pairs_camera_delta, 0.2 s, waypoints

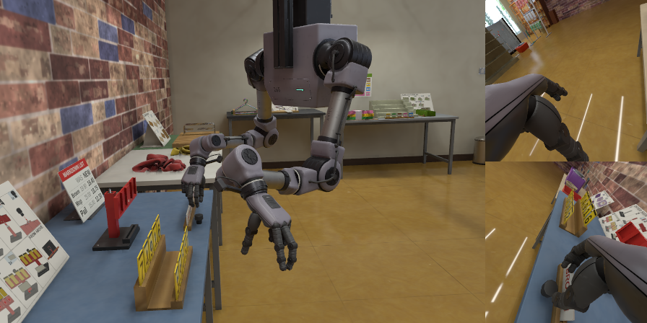R -170 153 1550, 3 98 20, -24 20 -95, 46, tips 15 16 124, 23 77 125, 5 77 125, -11 40 66, -27 38 60. L 49 210 895, -9 99 7, -74 -11 66, 96, tips 15 12 123, 26 -105 124, 5 -106 125, -11 -40 66, -27 -38 59. Base. Camera 551, -3 -98 -21

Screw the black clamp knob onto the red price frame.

R: position x=+0 y=+1 z=+0 rotation rx=+0.2 ry=-0.6 rz=-0.1 grip=+1 thumb thumb_x=+0 thumb_y=+0 thumb_z=+0 index index_x=+0 index_y=+1 index_z=+0 middle middle_x=+0 middle_y=+1 middle_z=+0 ring ring_x=+0 ring_y=+0 ring_z=+0 little little_x=+0 little_y=+0 little_z=+0 | L: position x=+0 y=+0 z=+0 thumb thumb_x=+0 thumb_y=+0 thumb_z=+0 ring ring_x=+0 ring_y=+0 ring_z=+0 little little_x=+0 little_y=+0 little_z=+0 | base forward=+0 left=+0 turn_left=+0.0
